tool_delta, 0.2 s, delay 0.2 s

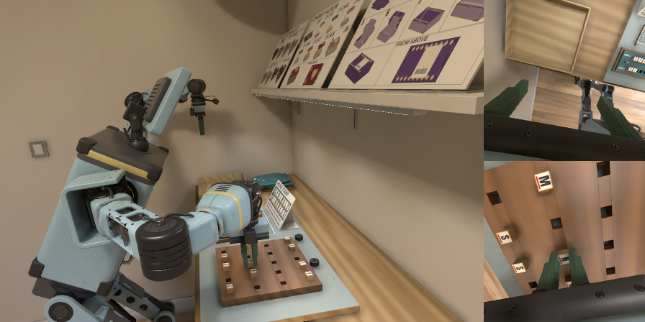R -16 498 801, 0 100 0, 99 0 15, 16. L -208 202 1472, 0 100 0, 16 0 -99, 110. Base. Camera 554, -2 24 97, 100 8 0

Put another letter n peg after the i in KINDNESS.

R500500492500500500484 B500500500
